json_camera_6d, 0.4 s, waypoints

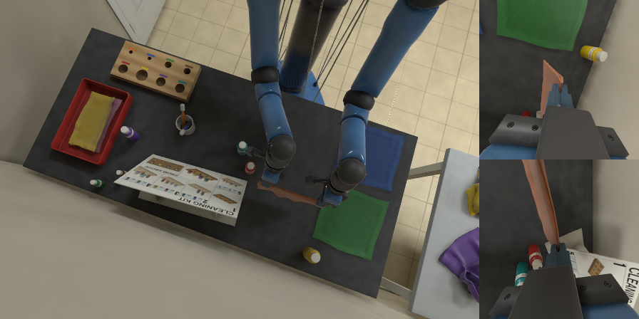R 94 81 990, -12 51 85, -31 79 -52, 5. L 283 147 976, -12 51 85, -32 79 -52, 5. Base. Camera 1188, 0 -18 -98
{"right": {"position": [0.094, 0.081, 0.990], "rotation": [0.941, 0.331, -0.064, -0.315, 0.794, -0.520], "gripper": 0.005}, "left": {"position": [0.283, 0.147, 0.976], "rotation": [0.941, 0.334, -0.061, -0.316, 0.795, -0.518], "gripper": 0.005}, "base": [0.000, 0.000, 0.000]}

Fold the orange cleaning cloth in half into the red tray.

{"right": {"position": [0.091, 0.052, 0.935], "rotation": [0.927, 0.368, -0.068, -0.323, 0.697, -0.641], "gripper": 0.000}, "left": {"position": [0.276, 0.125, 0.919], "rotation": [0.927, 0.369, -0.070, -0.327, 0.700, -0.635], "gripper": 0.000}, "base": [0.000, 0.000, 0.001]}
